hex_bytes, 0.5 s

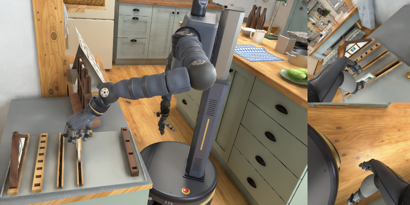R 235 1125 1623, 60 74 -31, -61 67 44, 96, tips 15 -12 123, 21 106 124, 4 106 125, -13 107 122, -28 104 102. L -205 616 791, 1 100 0, 96 -1 27, 22, tips 15 -28 124, 24 -65 126, 6 -65 126, -10 -40 66, -21 -39 60. Base. Camera 1413, 6 48 88, 99 -12 0

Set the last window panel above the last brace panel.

8008008008008008000008008008008008008008008008008008008008008008007FA7FE8468008007F2C52800800800800800800800800800800800800800800800800800800
